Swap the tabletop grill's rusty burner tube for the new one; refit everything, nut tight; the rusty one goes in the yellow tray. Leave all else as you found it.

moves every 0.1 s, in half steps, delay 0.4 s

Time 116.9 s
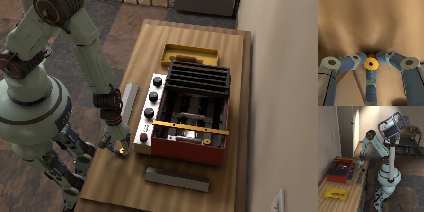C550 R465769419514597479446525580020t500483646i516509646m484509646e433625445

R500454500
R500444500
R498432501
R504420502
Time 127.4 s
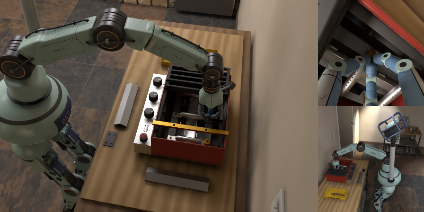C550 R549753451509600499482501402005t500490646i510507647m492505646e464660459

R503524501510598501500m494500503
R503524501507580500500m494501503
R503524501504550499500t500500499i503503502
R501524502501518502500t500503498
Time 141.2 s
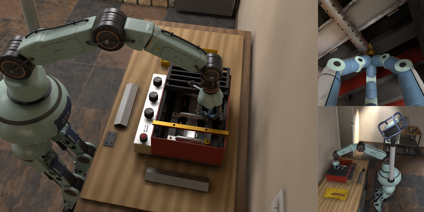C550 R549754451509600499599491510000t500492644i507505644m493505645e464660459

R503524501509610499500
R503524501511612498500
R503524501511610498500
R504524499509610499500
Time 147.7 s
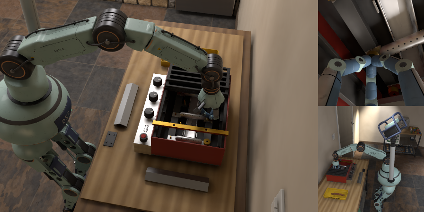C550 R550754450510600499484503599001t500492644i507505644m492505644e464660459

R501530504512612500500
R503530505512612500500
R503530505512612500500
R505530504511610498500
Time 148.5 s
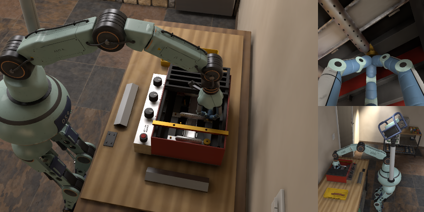C550 R549754451508600498599492510000t500493644i507505644m492505645e464660459

R503528505511612498500
R503528505512610500500
R503528505512610500500
R503528505510612501500
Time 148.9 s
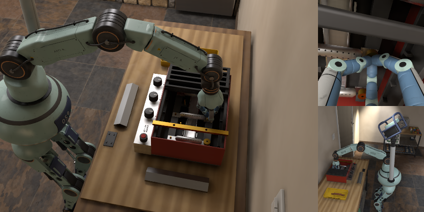C550 R549755450509600499575492434000t500494643i507504644m494506644e464660459

R502528506510612501500
R501528504511612498500
R501528504511612498500
R501528504512612500500
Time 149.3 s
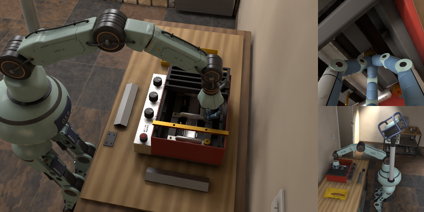C550 R549755450509600499504498400000t500495643i508504644m494507643e464660459

R499528506511610502500
R499528506510600501500
R499528506508584502500
R499528506506550501500
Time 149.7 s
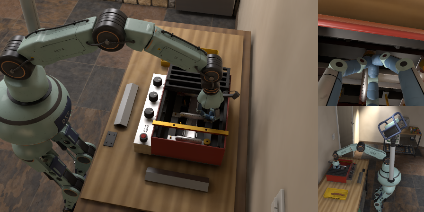C550 R549755450510599498438505422000t500495643i509504644m496508643e464660459

hold
hold
R499528506502502503500
hold
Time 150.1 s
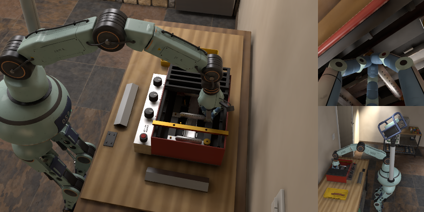C550 R549755450509600498401509487000t500494644i511500644m496506643e464660459

R499526506i497502501
R499516506t500498502i498503502m496498502
R499506506t500495502i500504502m494500503
R499494506501498502500t500494502i502505502m493501503
R498486504502488499500t500495501i502505502
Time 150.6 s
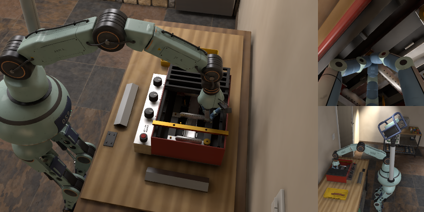C550 R549755450510600498401509490000t500494644i511500644m496506643e464660459

R497486499503456493500t500497501i501505502m495502502
R495496496502424489500m498501501
R495502496499404484500i499502500
R495502496494396480500
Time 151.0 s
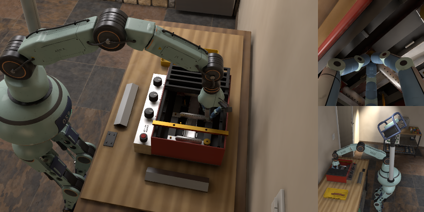C550 R549753451509600499401509486008t500488646i512504646m490506646e463658459

R495502496492394477500
R494502494491392475500t500494500i505503500m495503500
R494504494487396473500t500491500i508504500m493504500
R495502496484396468500
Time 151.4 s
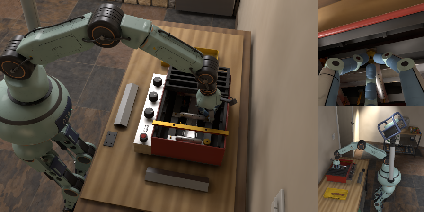C550 R549752451517598506426517436011t500486647i512507647m488507647e461654457

R493502497481398467500t500496500
R494504499479404468500m498501500
R498506497484430475500
R500508500489458483500
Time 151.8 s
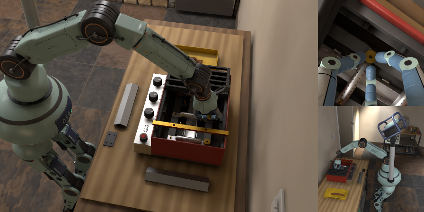C550 R548752450530594517508516402025t500479647i518510646m483510647e456648453

R505514504495480492500
R506520506499494498500
R506520506
R505514504
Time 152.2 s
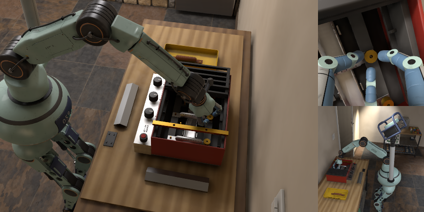C550 R548753449536590523556499417028t500478647i519511646m481511647e455647451

hold
hold
hold
Rt500505500i496498500m504497500
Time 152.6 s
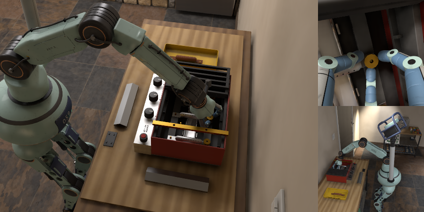C550 R549757451537590524561497420028t500478647i519511646m481511647e457650451

R500500500500502500500
R500500500500514500500t500506500i496498500m502499500
R499502503500528500500t500506499i496498500m500500499
R499502503500534500500t500506497i493497497m508495496
R498500501500534500500t500516492i480489488m522486487
R500500500500534500500t500520488i473486481m528482481
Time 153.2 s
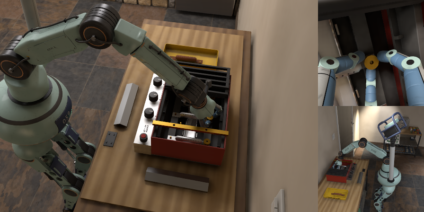C550 R549757451537590524560497420024t500480647i517510647m482510647e457650451

R501500502500534500500t500521488i472488481m528481480
R499502503500534500500t500524485i473490482m528480478
R501502502498534501500t500527483i469490478m529477475
R501502502499536503500t500528482i468489476m530476473
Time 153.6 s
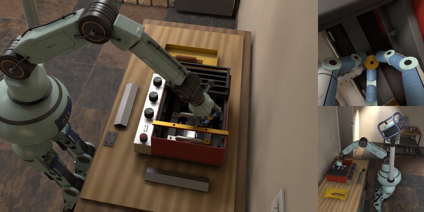C550 R549757451542590514537497407018t500483646i515505645m484511647e455646454

R501502502501532502500i467490477m529475474
R501502502500520500500
hold
R502502499t500527483i466491476m528473473
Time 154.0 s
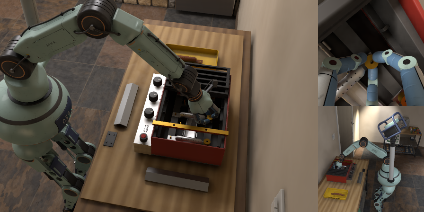C550 R549757451544590502513496401016t500484646i514504644m487511646e455645458

hold
Rt500521488i474490483m525480481
Rt500507497i490498496m508492496
Rt500499500i501501500m499500500
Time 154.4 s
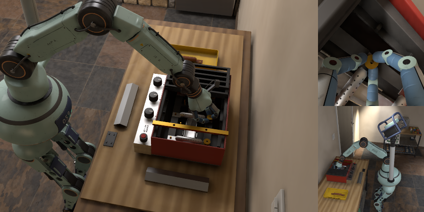C550 R549757451545589497501496400015t500484646i514504645m488512646e455644460

Rt500497500i503502500m497501500
Rt500497499
hold
Rt500499500i502501501m499500500
Ri502501501
hold
R500500500501498502500i501501500
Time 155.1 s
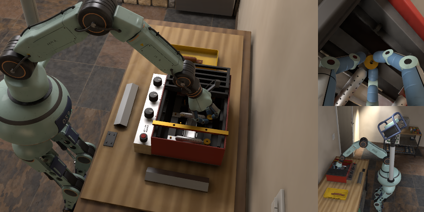C550 R549757451544590497501496400021t500481646i516504644m485514646e455645459

R500500500501490502500
R499500496500472500500
R497496495500458500500m498501500
R495486496500460500500i499500500m499501500
R491476497502472499500
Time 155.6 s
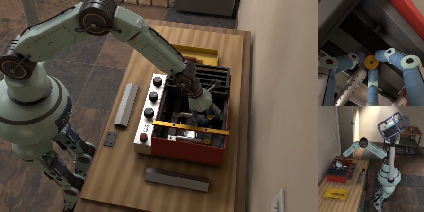C550 R549757451543590498502497400024t500480646i518506645m485514646e455645459

R489476498502486499500m501500500
R491480497500494500500t500499500i501502501m499498500
R496480498i501504501m498498500
R497476499t500498501m497498501
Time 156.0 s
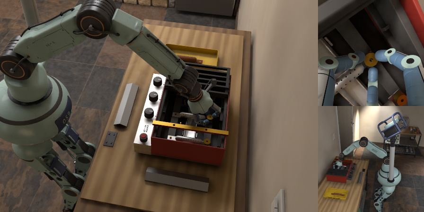C550 R548755450543590509528496404024t500480646i518506645m484514646e454644456

R496458498501502502500i501503501
R493436493501504504500t500498501i502503501m498500501
R483424485501508509500i502502501
R474424474503514515500t500499500m499500500
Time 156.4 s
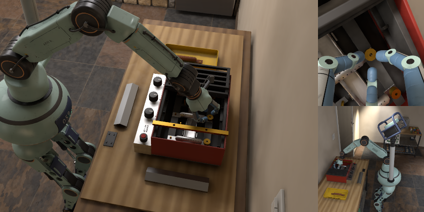C550 R546750450543590511532497405025t500479646i518508645m483512646e452641455

R461440463503522519500
R453460454502526525500
R449480452501528528500
R448492450501530528500
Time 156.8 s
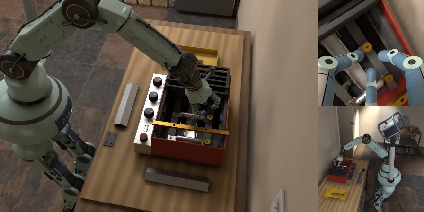C550 R543736448539592510528499404029t500477647i520511646m481512647e447635455

R445500450500530529500
R448502453499528527500
R453502457496526524500
R461500463496524519500
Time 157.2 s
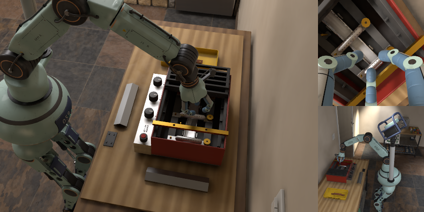C550 R533728438523597506508504400030t500477647i520511647m480512647e442631453

R474500474497518514500
R485500484498510508500
R491500494499504506500
hold
